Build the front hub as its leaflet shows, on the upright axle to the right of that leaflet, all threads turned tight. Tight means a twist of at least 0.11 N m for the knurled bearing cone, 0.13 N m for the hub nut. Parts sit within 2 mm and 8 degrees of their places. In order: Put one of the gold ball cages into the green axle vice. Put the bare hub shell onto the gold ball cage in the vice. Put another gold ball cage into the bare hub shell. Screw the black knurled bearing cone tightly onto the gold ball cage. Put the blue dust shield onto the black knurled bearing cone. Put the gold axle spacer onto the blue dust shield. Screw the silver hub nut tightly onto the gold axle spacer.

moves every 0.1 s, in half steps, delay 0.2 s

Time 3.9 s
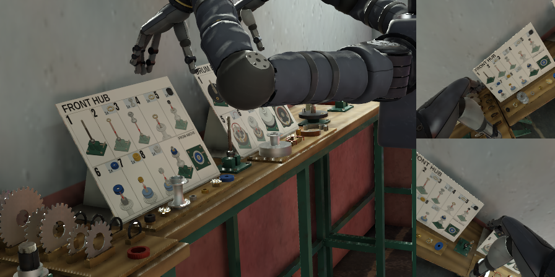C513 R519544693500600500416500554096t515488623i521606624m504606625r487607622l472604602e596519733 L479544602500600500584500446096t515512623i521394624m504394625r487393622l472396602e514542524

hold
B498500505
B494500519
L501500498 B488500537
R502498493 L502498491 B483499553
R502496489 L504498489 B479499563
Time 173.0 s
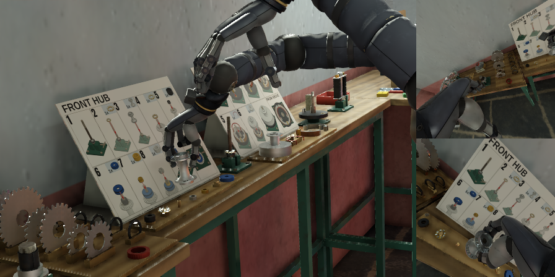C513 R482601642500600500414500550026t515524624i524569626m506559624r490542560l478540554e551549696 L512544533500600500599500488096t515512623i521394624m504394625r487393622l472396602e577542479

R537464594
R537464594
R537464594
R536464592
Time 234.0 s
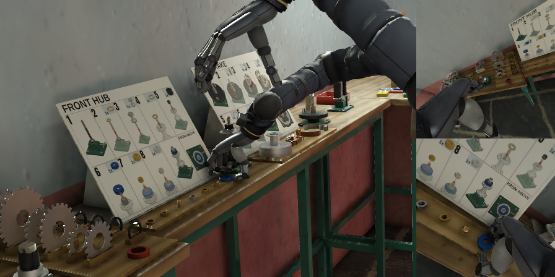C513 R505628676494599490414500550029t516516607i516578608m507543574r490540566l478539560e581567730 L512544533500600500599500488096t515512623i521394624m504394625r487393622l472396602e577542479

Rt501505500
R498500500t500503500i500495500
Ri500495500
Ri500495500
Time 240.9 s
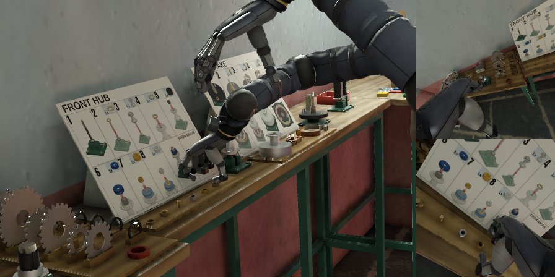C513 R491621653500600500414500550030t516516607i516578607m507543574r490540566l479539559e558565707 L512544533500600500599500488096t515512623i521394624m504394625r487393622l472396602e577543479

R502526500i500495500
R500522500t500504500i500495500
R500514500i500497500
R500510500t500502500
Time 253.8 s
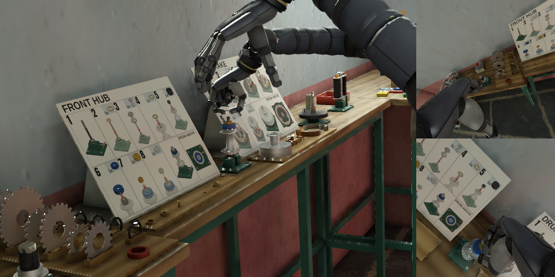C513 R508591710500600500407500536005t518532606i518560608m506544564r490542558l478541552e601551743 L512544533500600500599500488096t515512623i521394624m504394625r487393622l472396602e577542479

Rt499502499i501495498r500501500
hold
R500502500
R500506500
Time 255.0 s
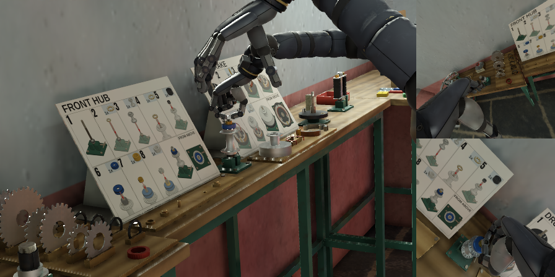C513 R509595710500600501407500537005t517532606i518560608m506544564r490542558l478541552e601552743 L512544533500600500599500488096t515512623i521394624m504394625r487393622l472396602e577542479

R502504500500530500500
R502504501500538500500
R502504500500540498500
R502504500500542498500e469492489
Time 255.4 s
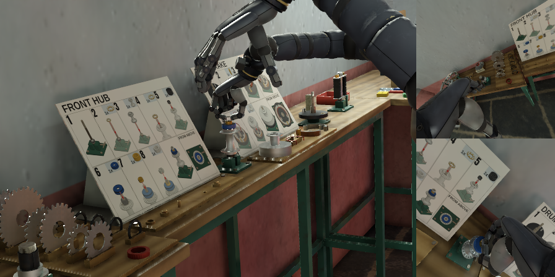C513 R509596710499600501415499553005t517532606i518560608m506544564r490542558l478541552e598552742 L512544533500600500599500488096t515512623i521394624m504394625r487393622l472396602e577542479

R502504500500538500500
R502502500500524500500
hold
hold
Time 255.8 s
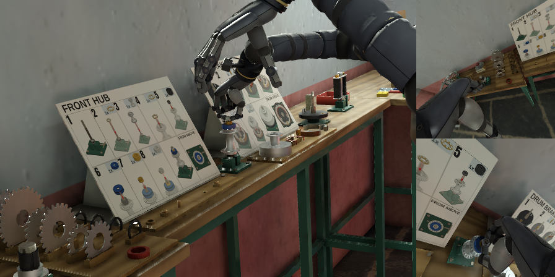C513 R509596710499600500431499573005t517532606i518560608m506544564r490542558l478541552e593551739 L512544533500600500599500488096t515512623i521394624m504394625r487393622l472396602e577543479

Rt500501499i501496498
Rt500501500i500499500
R502500500t500499500i500501500
R500496500t500497501i500502500
R500484502t500496500i500503500
R500470500t499495502i499504500
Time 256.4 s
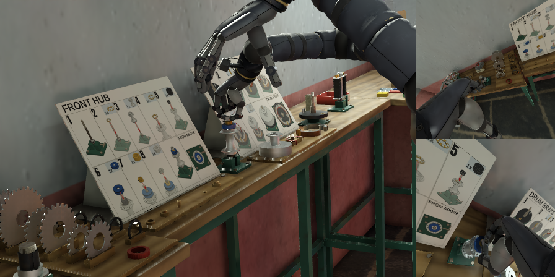C513 R509596710500600500432500573006t517532606i518562608m506544564r490542558l478541552e592551739 L512544533500600500599500488096t515512623i521394624m504394625r487393622l472396602e577543479

R502466500t500497500i499505500m500499504r500498503l500498502
R500472500m500500506r500498504l501498503
R500484500m500499507r500497504l500499505
Rm500500506r500498503
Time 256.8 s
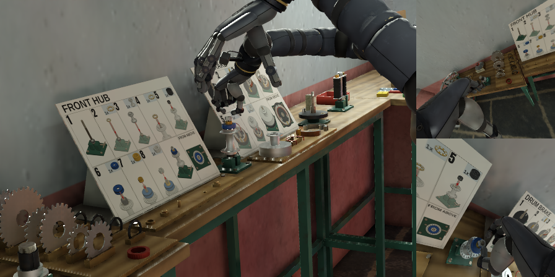C513 R509590710500600500432500573013t517527607i517566608m506544566r490541559l478540553e592549739 L512544533500600500599500488096t515512623i521394624m504394625r487393622l472396602e577543479

Rr500500502l500500503
Rr500500502
hold
Rt501497504i499504506m500500505r500500502
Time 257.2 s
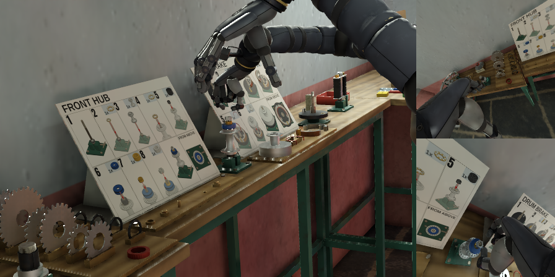C513 R509589710500600500432500573014t517527607i517567608m506543574r490539564l478539558e592549739 L512544533500600500599500488096t515512623i521394624m504394625r487393622l472396602e577543479

Rt501487513i500516515m499505523l500500501
Rt500474517i502529516m498528544
Rt500470513i504531510m498552545r500501501l501500501
Rt498474504i506522502m498551528
Rt498485499i505509499m502534508
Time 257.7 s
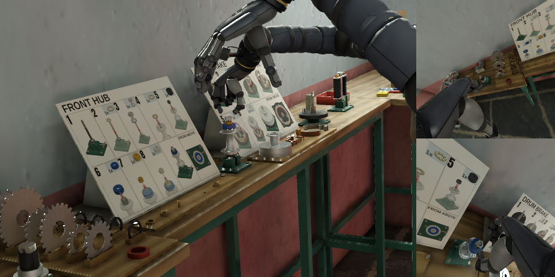C513 R509589710500600500432500573049t518509622i518590624m504555608r490539565l478539559e592549739 L512544533500600500599500488096t515512623i521394624m504394625r487393622l472396602e577543479

Ri503503499m502519500
Rt499497499
Ri501501500m501506500
hold
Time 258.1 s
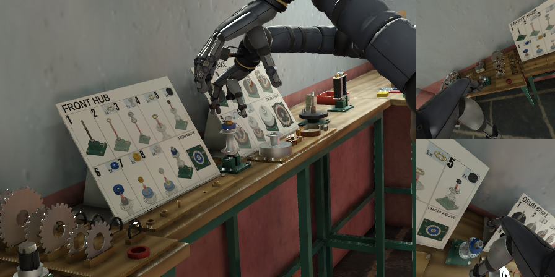C513 R509589710500600500432500573096t516489623i523605624m505603625r490540566l479539559e592549739 L512544533500600500599500488096t515512623i521394624m504394625r487393622l472396602e577543479

hold
hold
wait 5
R488504493500486500500t500514502i500492501m500491500
R480508484500470500500t500518502i500488501m500488500
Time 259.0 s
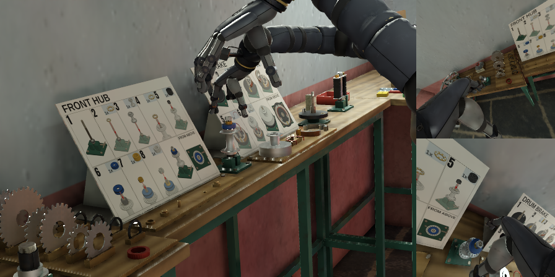C513 R509589710500600500432500573096t515488623i524606624m506606625r490540566l479539559e592549739 L512544533500600500599500488096t515512623i521394624m504394625r487393622l472396602e577543479

R490512474500462500500i500487500m500488500
R508512471500462500500t500512500i500489500m500488500
R529508499500462500500t500511500i500488500m500488500
R537502534500462500500t500513500i500487500m500488500
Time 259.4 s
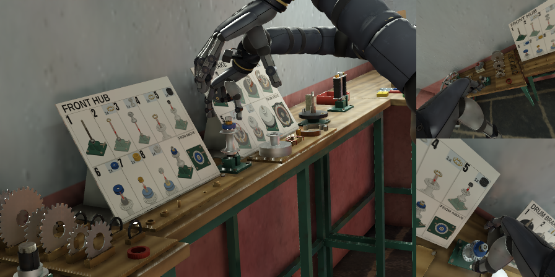C513 R507591706500600500418500557074t515505625i524592625m506594625r490540566l479539559e594550740 L512544533500600500599500488096t515512623i521394624m504394625r487393622l472396602e577543479

R519500553498462500500t500513500i500488500m500488500
R491500549498462500500t500510500i500488500m500488500
R467500518500464500500t500509500i500488500m500488500
R460500481500464500500t500509500i500488500m500488500
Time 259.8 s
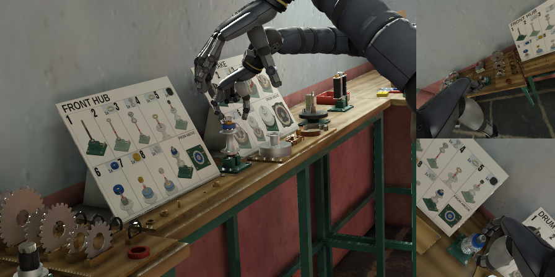C513 R511591713500600500405500532044t515519625i524578625m506579625r490540566l479539559e606551744 L512544533500600500599500488096t515512623i521394624m504394625r487393622l472396602e577543479

R478500450500462500500t500501500i500499500m500499500
R503498442500464502500t500506498i499497499m500497499r500501498l500500498
R525498459500470502500t503509498r500500497l500500497
R537500493500478500500t502509498i500496499m500496499r500500497
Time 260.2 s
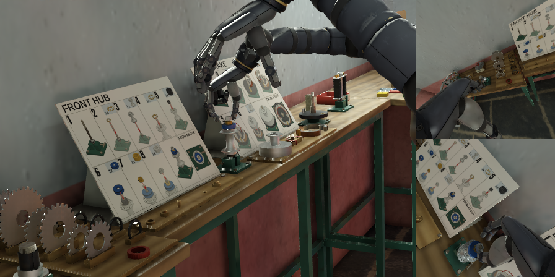C513 R506592708500600500400500505031t513522625i524568625m506569625r490540566l479539559e602551743 L512544533500600500599500488096t515512623i521394624m504394625r487393622l472396602e577543479

R528502532498488500500r500500497l501500497
R511502555t500499501i501500501m500499501r500500503l500500503
R489502556500500498500i500502501m500497500l500500503
R473502541t500502500i499499500m500495499r500500501l500500501
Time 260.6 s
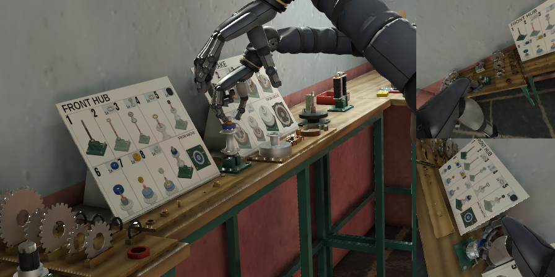C513 R511591708499600500400499491020t516532623i524565624m506571626r490540562l479539556e609551745 L512544533500600500599500488096t515512623i521394624m504394625r487393622l472396602e577543479

R468502504i498495499m500498499r500500497l501500497
R474500467t500506499i499495499m500496499r500500497l501500497e467494491
R493498446r500500497l501500497
R515498441t502499500i501501500m500501500r500500503l500500503
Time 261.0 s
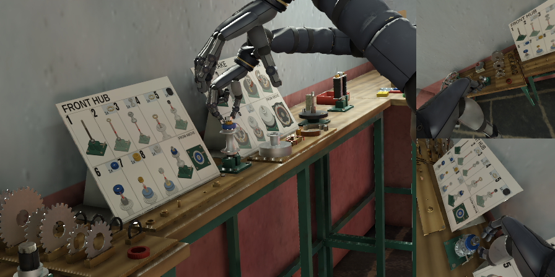C513 R507592714500600500400500491018t515532624i523566625m506566625r490540564l479539558e606552744 L512544533500600500599500488096t515512623i521394624m504394625r487393622l472396602e577543479

R529500458t506500501i501501501m500500501r500501503
R531498491t508503500
R522500534t503500500r500500502
R508502558
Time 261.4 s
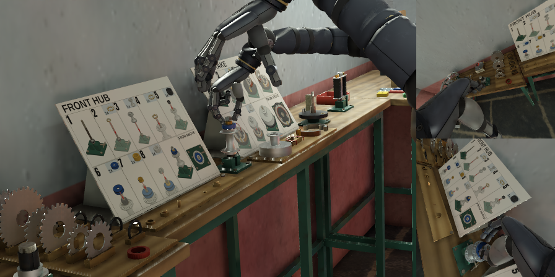C513 R510592705500600500400500491019t513530624i524565625m506564625r490540565l479539559e606551744 L512544533500600500599500488096t515512623i521394624m504394625r487393622l472396602e577542479

R488504561
R474502539m500494498 L501498506
R471500499i499495498m500499499
R476498460i499498499
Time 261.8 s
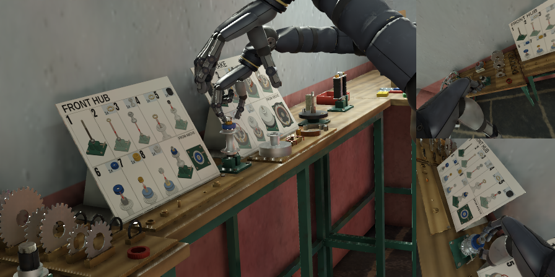C513 R509592714500600500400500491020t515530624i524566626m506564625r490540566l479539559e607551745 L512544533500600500599500488096t515512623i521394624m504394625r487393622l472396602e577542479

R494498442 L499500496
R517498442 L501500496
R529500468t507506500i500501501m500500501 L501500498
R532500507
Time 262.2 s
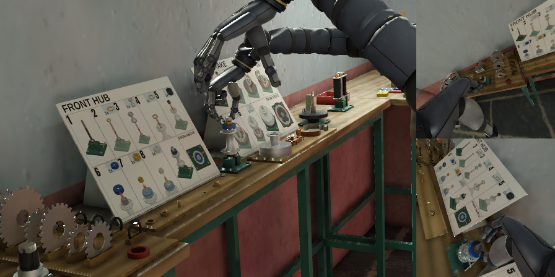C513 R507592707500600500400500491024t511524625i523563625m506563625r490540566l479539559e603551743 L512544534500600500599500488096t515512623i521394624m504394625r487393622l472396602e577542479

R520500542t500501500
R502502561
R484504555m499494498
R471504532i499496499m499496498
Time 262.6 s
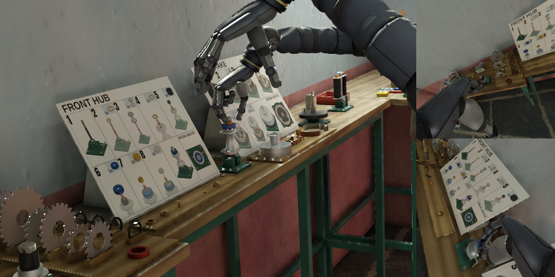C513 R511591707499600500400499490022t516530624i523564626m507569627r490540566l479539559e608551745 L512544533500600500599500488096t515512623i521394624m504394625r487393622l472396602e577542479

R471502490m500499499
R480500458e470492493
R501498442m500501500e482494494
R519498444e500500500
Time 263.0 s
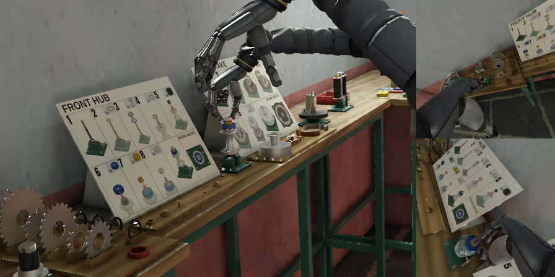C513 R506592712500600500400500491019t514530624i523564626m506563625r490540566l479539559e604551744 L512544534500600500599500488096t515512623i521394624m504394625r487393622l472396602e577542479

R530498472t508507500e518498506
R532500513
R519500545t501501500
R501502564m500498500
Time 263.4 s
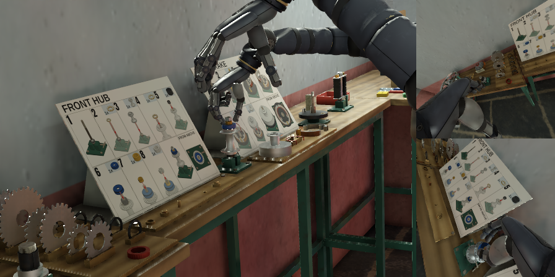C513 R510592705500600500400500491019t515530625i523563626m506564625r490540566l479539559e607550744 L512544533500600500599500488096t515512623i521394624m504394625r487393622l472396602e577542479

R482504554t499499500m500493499
R471504534m500496499
R478502511m500499500
R490498500
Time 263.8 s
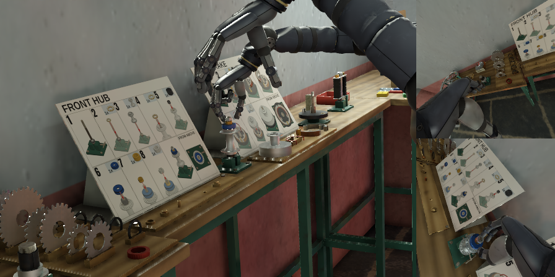C513 R509592714500600500400500491019t516530625i524565626m506564626r490540566l479539559e607551744 L512544533500600500599500488096t515512623i521394624m504394625r487393622l472396602e577542479

R497498497
hold
R499500496
R494500475
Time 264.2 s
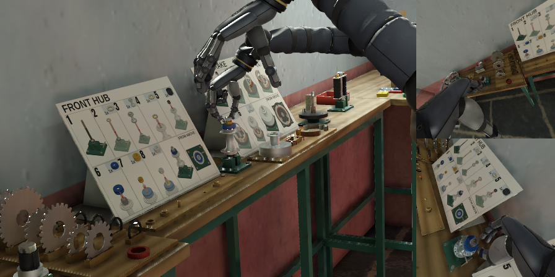C513 R506592715500600500400500491019t515530625i523563626m506564625r490540566l479539559e606551744 L512544533500600500599500488096t515512623i521394624m504394625r487393622l472396602e577542479

R492500450
R507500443
R523500449
R530498480t508507499
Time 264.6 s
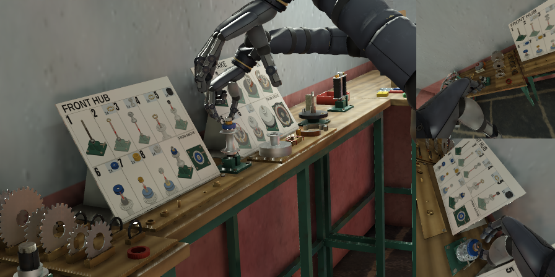C513 R506592709500600500400500491024t508525625i523563626m506564625r490540566l479539559e603551743 L512544534500600500599500488096t515512623i521394624m504394625r487393622l472396602e577542479

R531498519t502503500
R516500548
R497502564t499500500
R479504548m499493498
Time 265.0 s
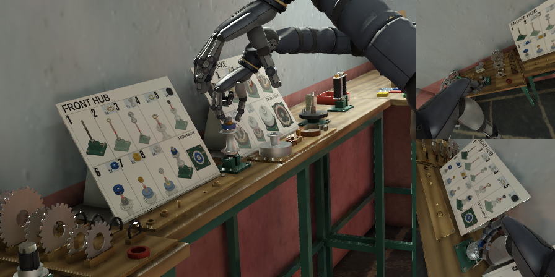C513 R511592706500600500400500491020t516530624i523563626m507567626r490540566l479539559e607551744 L512544533500600500599500488096t515512623i521394624m504394625r487393622l472396602e577542479

R470504522
R473502480m500500499 L499500502
R486500450 L500500498
R507498443m500501500
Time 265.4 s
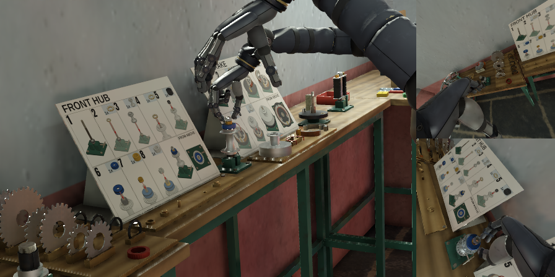C513 R507592714500600500400500491018t515530624i523564626m506563625r490540566l479539559e605551744 L512544534500600500599500488096t515512623i521394624m504394625r487393622l472396602e577542479

R525498451t506503500
R532498486t508507500
R528502524t502502500
R512502551
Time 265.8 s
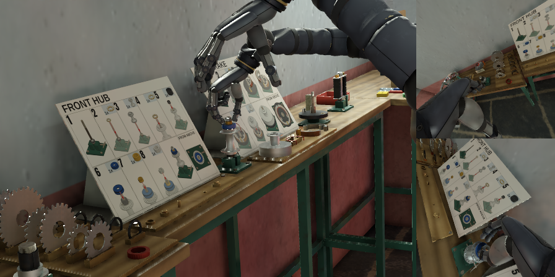C513 R509592704500600500400500491020t514529625i523563626m506564625r490540566l479539559e605551744 L512544533500600500599500488096t515512623i521394624m504394625r487393622l472396602e577542479

R493502563m500495499
R477502542m499492498e489494498
R468502514m500497500 L500500502
R475498473m499500500
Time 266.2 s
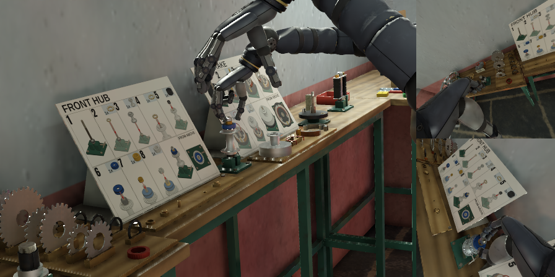C513 R509592713500600500400500491021t516530625i524567626m507565626r490540566l479539559e608551745 L512544533500600500599500488096t515512623i521394624m504394625r487393622l472396602e577542479

R489498445m500501500
R509498444
R526498455
R532500494t505507499
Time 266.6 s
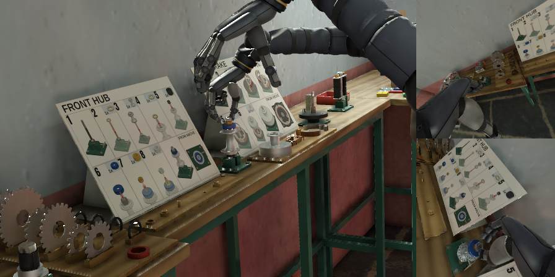C513 R506592708500600500400500491025t509524625i523563626m506563625r490540566l479539559e603551743 L512544534500600500599500488096t515512623i521394624m504394625r487393622l472396602e577542479

R528500532t501502499
R509500555
R490502562t499499500
R474504539m500493498
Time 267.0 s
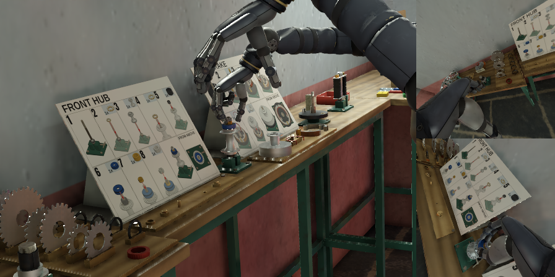C513 R511592706499600500400499490020t516531624i523563626m507568627r490540566l479539559e608551745 L512544533500600500599500488096t515512623i521394624m504394625r487393622l472396602e577542479

R469502507m500498500
R476500467
R492498442m500501500
R516500445
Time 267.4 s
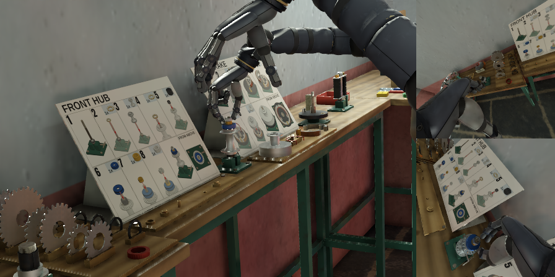C513 R506592713500600500400500491019t515530624i523564626m506563625r490540566l479539559e604551744 L512544534500600500599500488096t515512623i521394624m504394625r487393622l472396602e577542479

R530500460t508505500
R531500501t505505499
R525500537t501502500
R505500556
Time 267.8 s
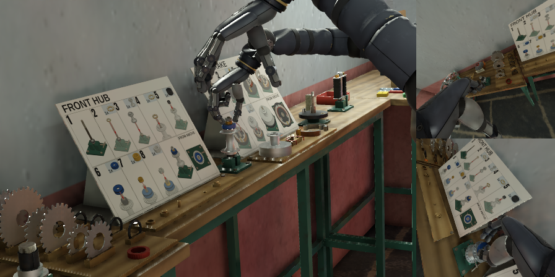C513 R509592705500600500400500491020t514528625i523563626m506564625r490540566l479539559e604551744 L512544533500600500599500488096t515512623i521394624m504394625r487393622l472396602e577542479

R486502561t499500500m499494499
R473502535i500498499m499493498
R469502501m500498500e470496493
R479500462e467494491 L500500500
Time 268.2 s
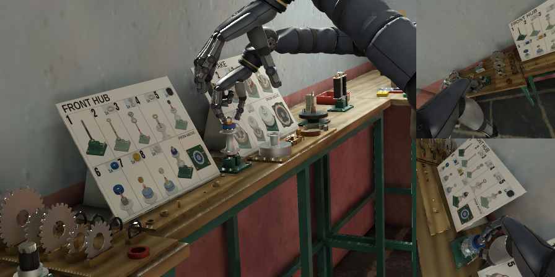C513 R509592714500600500400500491020t515530624i524566626m506564625r490540566l479539559e607551745 L512544533500600500599500488096t515512623i521394624m504394625r487393622l472396602e577542479

R494498440m500501500
R518498444
R529498466t508506500
R521500509
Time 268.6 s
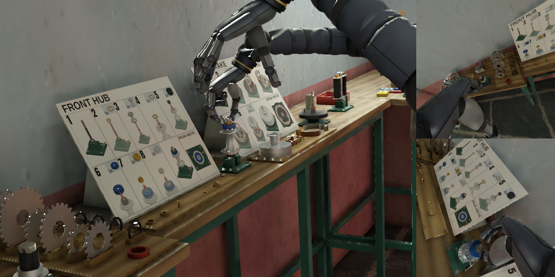C513 R506593707500600500400500491025t510524625i524564625m506563625r490540566l479539559e603551743 L512544534500600500599500488096t515512623i521394624m504394625r487393622l472396602e577542479

R504500536t501501500
R495502532
R495504514
hold
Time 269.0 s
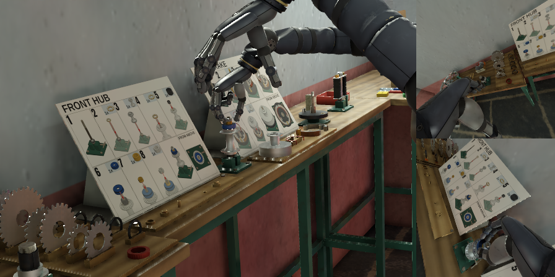C513 R509592709500600500400500491019t516530625i524564625m506565625r490540566l479539559e607551744 L512544533500600500599500488096t515512623i521394624m504394625r487393622l472396602e577542479

hold
R500498498 L501500498
hold
Rt499504500i500497500m500496500
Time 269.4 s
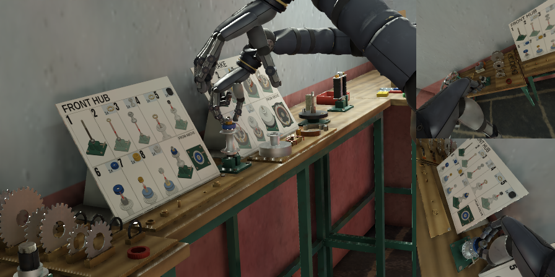C513 R509593709500600500400500491019t516530624i524564625m506564625r490540566l479539559e606551744 L512544533500600500599500488096t515512623i521394624m504394625r487393622l472396602e577543479

Rt499505500i500496500m500495500
Rt500505500
Rt500501500i500496500m500501500
Ri500496500m500501499
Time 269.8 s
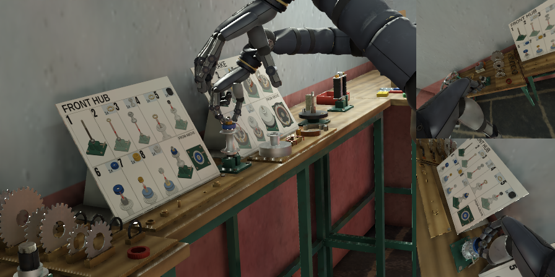C513 R509593709500600500400500491014t515533625i524561625m506561626r490540566l479539559e606551744 L512544533500600500599500488096t515512623i521394624m504394625r487393622l472396602e577543479

Rt500500499i500496500
Rt501507498i499499499m500496499r500500499
Rt501513496i499497498m500493498r500500497l500500498
hold
